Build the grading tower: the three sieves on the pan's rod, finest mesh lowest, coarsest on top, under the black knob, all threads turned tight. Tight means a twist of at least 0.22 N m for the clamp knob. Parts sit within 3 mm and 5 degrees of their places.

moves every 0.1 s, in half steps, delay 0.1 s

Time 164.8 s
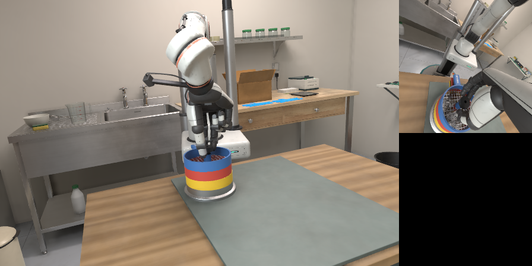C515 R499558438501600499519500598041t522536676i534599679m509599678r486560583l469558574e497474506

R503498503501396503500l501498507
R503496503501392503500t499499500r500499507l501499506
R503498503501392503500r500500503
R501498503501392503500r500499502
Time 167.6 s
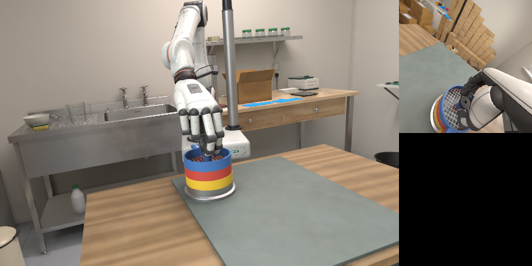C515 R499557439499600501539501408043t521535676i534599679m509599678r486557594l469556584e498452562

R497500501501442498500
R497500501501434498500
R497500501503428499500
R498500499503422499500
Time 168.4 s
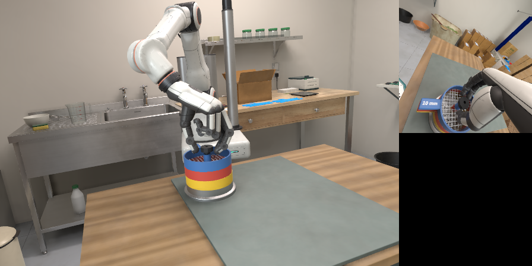C515 R498557438500600498600500495043t521535676i534599679m509599678r486557594l469556584e490458533

R500500500504422500500
R500502500505450502500
R497502501505482502500
hold
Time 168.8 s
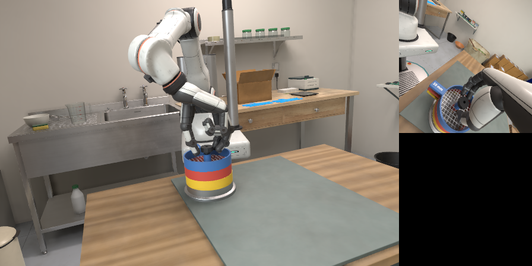C515 R499557438500600499591500541043t521535676i534599679m509599678r486557594l469556584e490465519

hold
Rt500501500i499496499m500498500
R500498504500502500500t500506500i499493499m500493500
R500498504500504500500t500509500m500495500
R499498502500506500500t500503500i500496500m500495500
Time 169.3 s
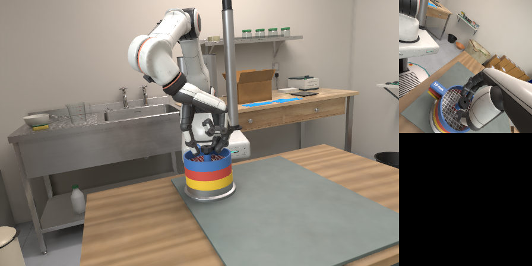C515 R499557438500600500592500540038t521536676i534595678m509596678r486557594l469556584e490466518

R499498502500508500500t500503500i500497500m500495500
R499498502500516500500t500499500i500501500m500499500
R498500504499540502500t500503499i500500499m500500499r500500499
R498502504497566501500t501507498i500498499m500498498r500500496l501501496
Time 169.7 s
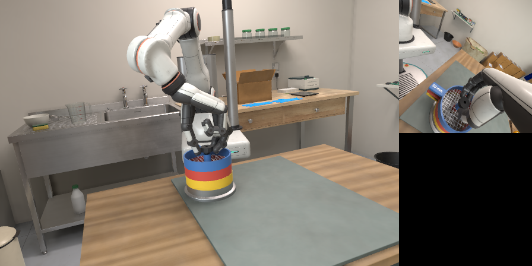C515 R499557438500600501595500533030t521540677i534592678m509591678r486557594l469556584e489465519

R500500504498582499500t501508498i500496499
R499498506498590499500t502508499m500496499r500500496
R499498506497590501500t502509499i499496500m500496499r500500496l501501497
R502500505496588500500t502509498r500500496l501501497
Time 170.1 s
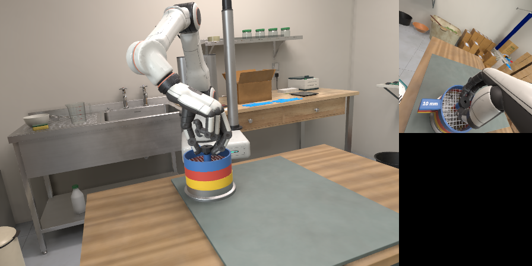C515 R498558438500600502597501476029t520542676i534592677m509592677r486557589l470557580e490458534

R502500505496580500500t502509498i499495499m500494498r500501496l501501497
R502500505497574503500t502510498r500501496l500501497
R502500505497568503500r500501496l500501497
R502500505497560501500
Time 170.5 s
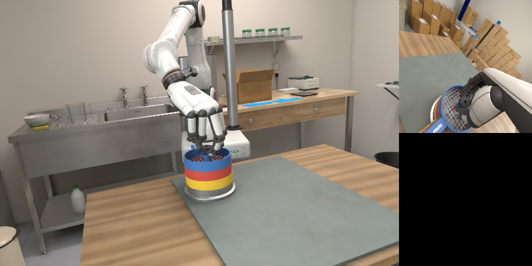C515 R498558439500600502565501424028t520542676i534591678m509591677r486558585l470558576e495453552

R503500503497552501500t503510498i499495499r499501497l500501497
R503500503499546502500
R503500503499540502500
R501500503499536502500r500502499l500500499
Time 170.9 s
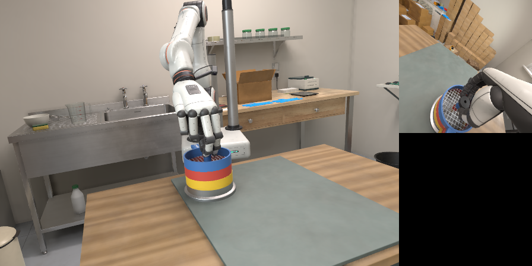C515 R499558439501600501529501404028t520543676i533592678m509592677r486558581l469559573e498452562

R503500503498532504500
R503500503499530502500
R501500503499528502500r499502499
R501500503499528502500
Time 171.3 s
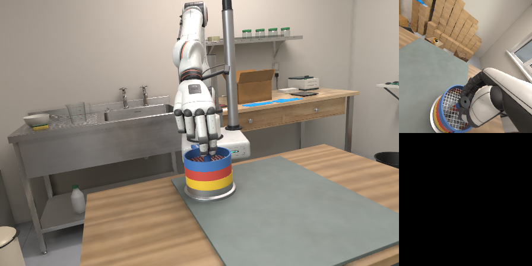C515 R499558439500600500504500400028t521543676i533592678m509592678r486560580l469559572e499452566

R504500502499530502500
R502500501502530501500
R502500501502532501500
R502500501499538502500
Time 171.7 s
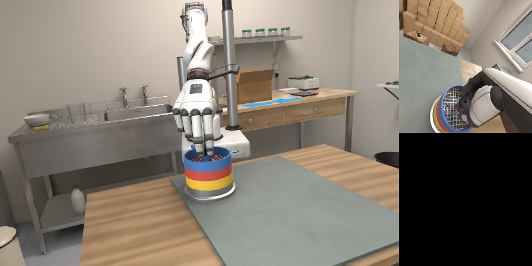C515 R499558439501600500482501402028t521543676i533592678m509592678r485561579l469559572e499452567

R504500502499546502500
R502500501501554503500
R502500501501568503500
R503500499501582503500
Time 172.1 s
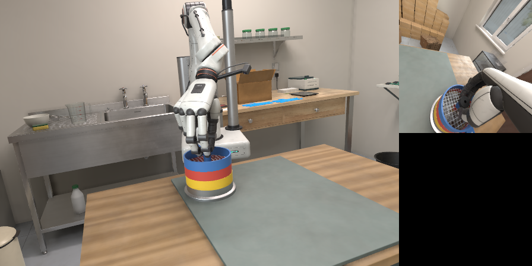C515 R499558439501600500450500413028t521543676i533592678m509592678r485561579l469559572e498452565

R501500498501592503500
R501500498501596503500
R501500498502600501500
R499500497504602502500
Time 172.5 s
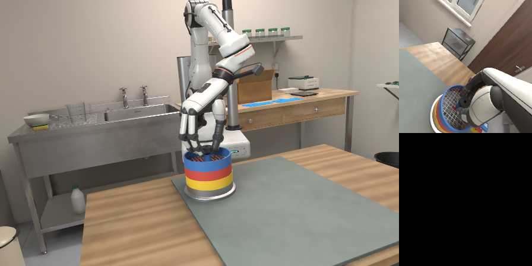C515 R499558439501600499407500463028t521542677i533592678m509591678r485561579l469559572e503454549

R499500497504602502500
R499500497502602501500
R496500498502604501500
R496500498503606499500
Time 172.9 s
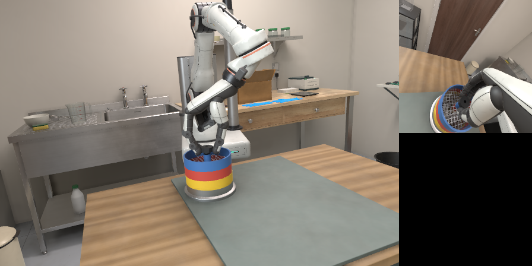C515 R500558439500600499408500539028t521543677i533592678m509591678r485561579l469559572e508461527

R496500498503610499500
R496500500501608498500
R496500500501608498500
R495500502501604498500
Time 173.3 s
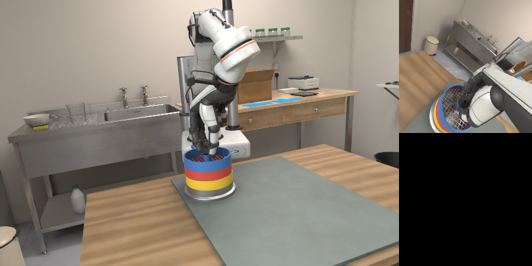C515 R499558438499600500465500594028t521543677i533592678m509591678r485561579l469559572e505471510

R497500503501596498500
R497498503499588497500
R497498503499580497500
R496498505499568497500i499494498m500495499
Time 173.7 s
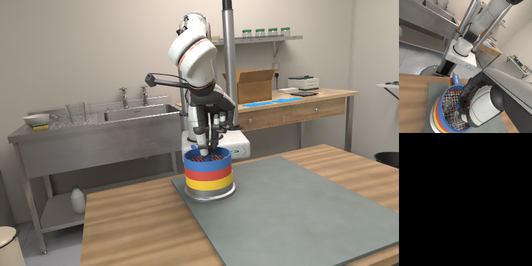C515 R499558438499600501537500593028t521542677i533592678m509591677r485561579l469559572e496474506

R498498504498540499500
R498498504498514499500
hold
hold
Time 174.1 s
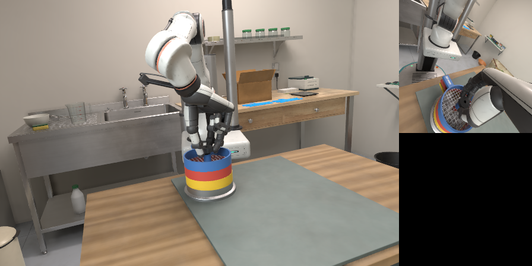C515 R499558438499600501565500576028t521542677i533592678m509591678r485561579l469559572e493471509

Rt501505498i500497499m500498499
R498500504500496500500t500499500i500499500m500499500
R498500504500494500500i500501500m500501500
R499498502500488500500t500499500i500502500m500502500
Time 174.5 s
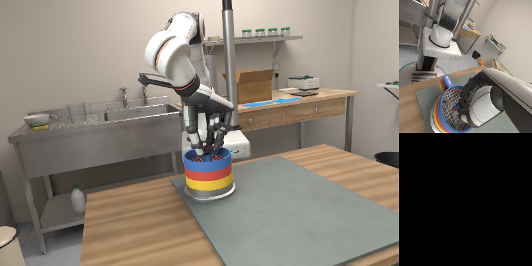C515 R499558438500600500564500577029t521541676i534592678m509591678r485561579l469559572e493471510

R499498502500464500500t500499500i500503500m500503500
R502498501501440498500t500498500i500503500m500503500
R502498501500424500500t500494500i500505500m500505500r500498505l501498504
R502498501502414501500i500503500
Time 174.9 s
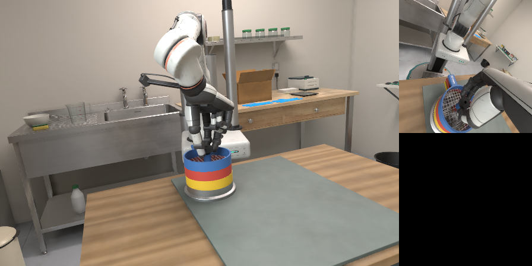C515 R499558438501600500542500591034t521539677i534595678m509594678r485561579l469559572e495473507

R504498502501404503500t501496500i500502500r500497510l501497508
R504498502501396503500r500499506l500499505
R503496503501392503500r500500505l501499503
R503496503501392503500r500500503l501500502
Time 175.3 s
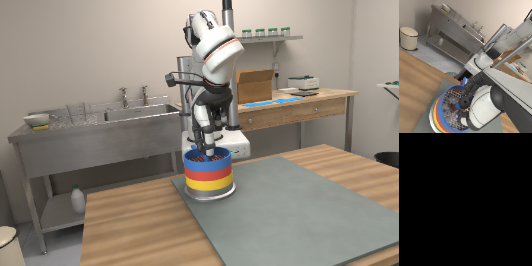C515 R499558438501600500471501596043t521534677i534598678m509598678r486558589l469556580e504472509

R500498504501392503500r500500503l501500502
R500498504501392503500r500500503l501500502
R501496503499396502500r500499502l500500503
R503496503498396499500
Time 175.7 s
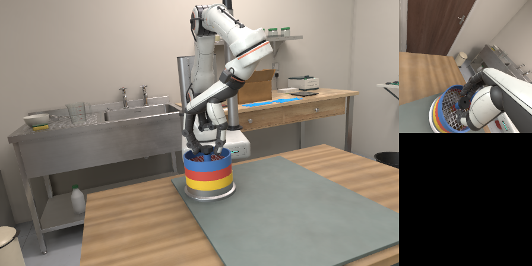C515 R499558439500600501411500545043t521534677i534598678m509598678r486558592l469556582e508462524

R500498504498396499500r500499501l501500502
R500498504498398499500
R500496504498400499500
R499498506498402499500
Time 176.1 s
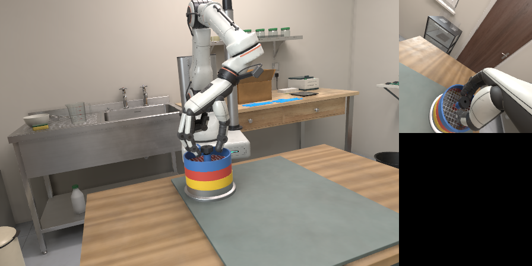C515 R499558439500600501405501469043t521534677i534598678m509598678r486557594l470556585e504454546

R499498506496414498500
R500498504496422498500
R499496502496434498500
R499496502496444498500
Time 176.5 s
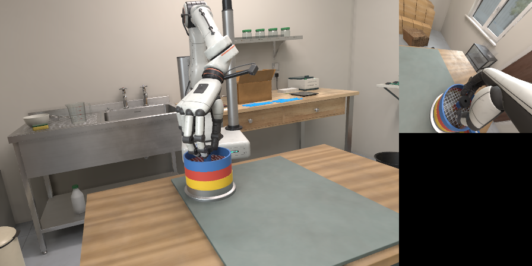C515 R499558440499600502446501416043t521534677i534598678m509598678r486557594l470556585e499452563

R497496501498454499500
R497498501498462499500
R497498501499468497500
R497498501499470497500
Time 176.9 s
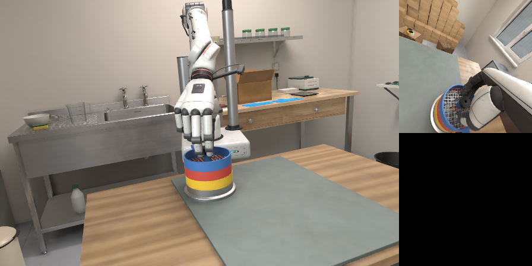C515 R499558440499600501480501402043t521534677i534598678m509598678r486557594l470556585e498452567

R497498501499472497500
R497498501499472497500
R497498501499470497500
R498498499498470499500
